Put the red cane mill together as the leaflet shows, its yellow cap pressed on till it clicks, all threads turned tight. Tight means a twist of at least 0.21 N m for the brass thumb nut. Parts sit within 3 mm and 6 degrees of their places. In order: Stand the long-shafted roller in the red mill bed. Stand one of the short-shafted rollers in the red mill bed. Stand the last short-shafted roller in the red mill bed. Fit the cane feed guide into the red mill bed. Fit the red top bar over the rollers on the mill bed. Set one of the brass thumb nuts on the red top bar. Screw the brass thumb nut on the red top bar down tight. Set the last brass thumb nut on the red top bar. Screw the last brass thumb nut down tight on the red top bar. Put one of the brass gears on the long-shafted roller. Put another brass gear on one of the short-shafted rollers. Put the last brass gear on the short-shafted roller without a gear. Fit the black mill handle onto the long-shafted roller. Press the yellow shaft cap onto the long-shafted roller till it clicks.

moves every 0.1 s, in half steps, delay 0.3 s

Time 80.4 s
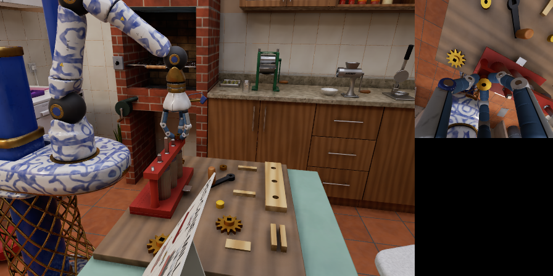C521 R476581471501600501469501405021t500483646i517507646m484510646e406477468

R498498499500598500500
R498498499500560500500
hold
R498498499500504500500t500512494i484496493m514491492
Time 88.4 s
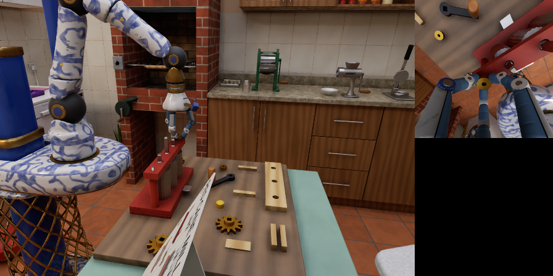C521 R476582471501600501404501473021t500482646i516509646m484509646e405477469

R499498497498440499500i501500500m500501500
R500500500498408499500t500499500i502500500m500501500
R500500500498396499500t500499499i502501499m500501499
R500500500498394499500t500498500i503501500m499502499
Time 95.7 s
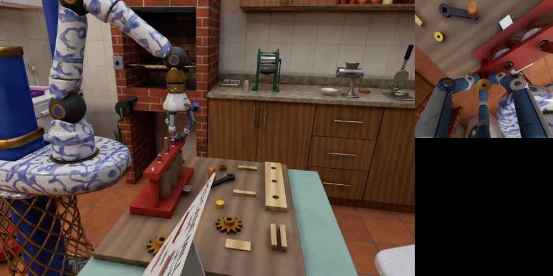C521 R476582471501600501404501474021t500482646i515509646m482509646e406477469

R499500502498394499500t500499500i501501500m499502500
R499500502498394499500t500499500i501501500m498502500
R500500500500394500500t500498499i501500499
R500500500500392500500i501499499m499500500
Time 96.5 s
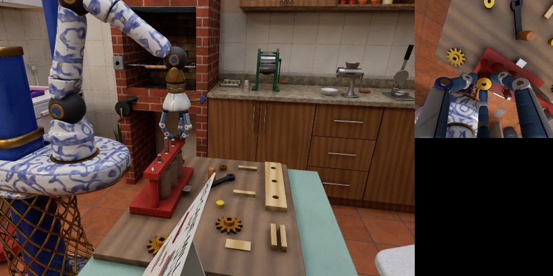C521 R476582471501600501494501400028t500478646i518511646m479511646e406477468

R500500500498394499500e501500488
R500500500498394499500m499501500
R501500498500394500500
R500500500500392500500t500499500
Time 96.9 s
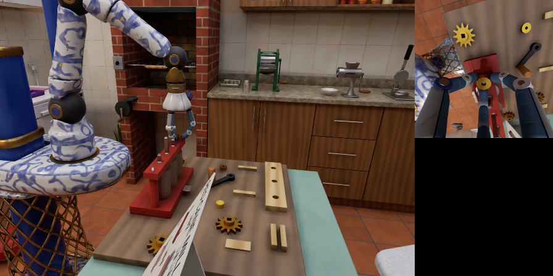C521 R476581471500600501568501427029t500477646i519511646m480511646e406477467

R500500500498392499500
R500498500498394499500
R500498500500394500500
R500500500500394500500
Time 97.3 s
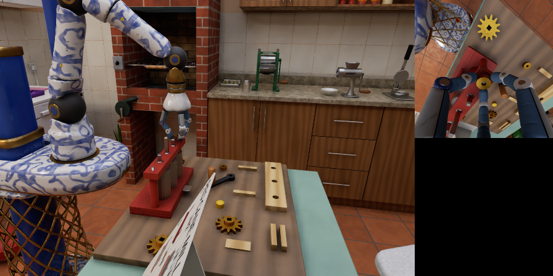C521 R476582471500600501600500499031t500477647i520512646m479511646e406477465

R500500500498394499500
R500500500498394499500
R500500500500394500500
R500500500500394500500
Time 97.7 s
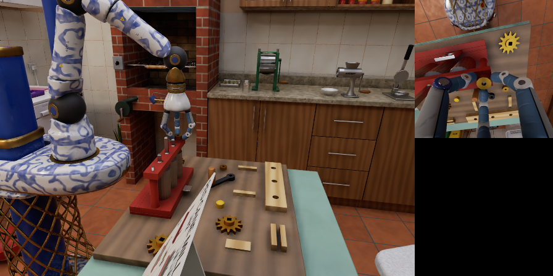C521 R476582471500600501570499572031t500476647i520512646m479512646e406477464

R500500500498392499500
R500500500499392497500
R498500499500394500500i501500500
R498498499498394499500
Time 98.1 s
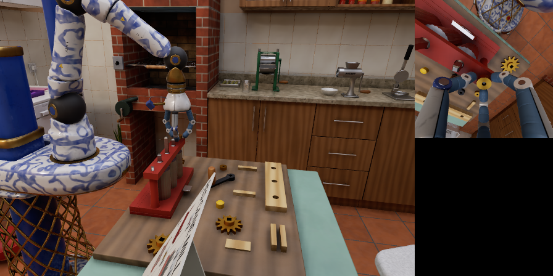C521 R476582471500600501497499600031t500476647i520512646m479512646e406477463

R500498500498394499500
R500500500500400500500
R500500500500438500500
R500500500
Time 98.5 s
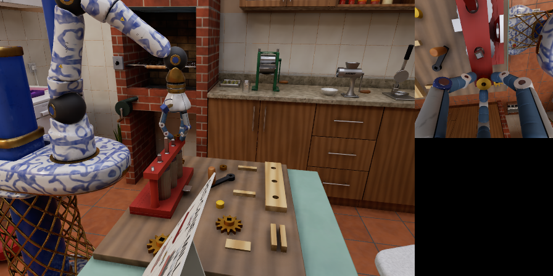C521 R476582471501600501425500566032t500476647i521512646m479512646e406477462

hold
R500500500500500500500
hold
Rt500503500i498499500m502500500
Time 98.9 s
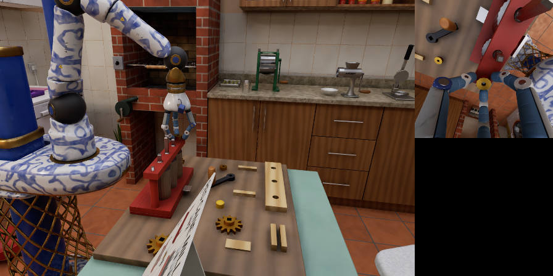C521 R476582471500600501403500524032t500476647i521512646m479512646e406477461

R500500500500502500500t500505500i496498500m504498500
R503500499500506500500t500505500
R502498501500516500500t500505500i496498500m503498500
R500498500500532500500t500499500i496498500m504498500
R498500499500564500500t500505497i493496497m506497497
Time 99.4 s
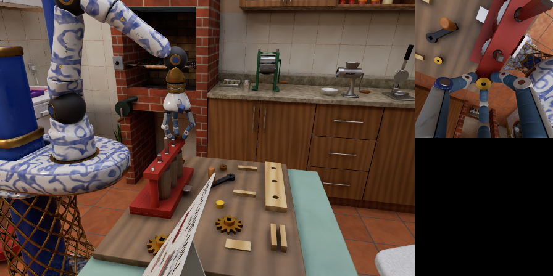C521 R476582471500600501403500525028t500478647i519511646m481511646e406477461

R500500500502594501500t500515492i481491489m517490490
R500500500502608501500t500523487i472486480m527484480
R500500500500610500500t500524487i470485479m528482479
R501498503500610500500t500522488i471486480
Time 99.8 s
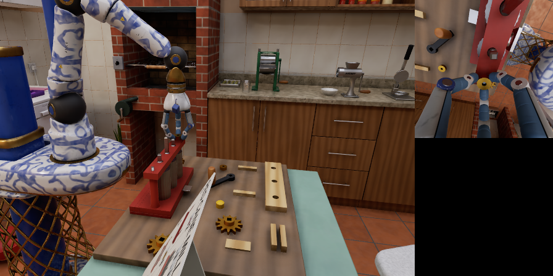C521 R476581471501600501414500550023t500480646i518508647m483511647e406477462

R502498501502610501500i470488480
R502498501502610501500
R502498501502610501500
R502498501502612501500
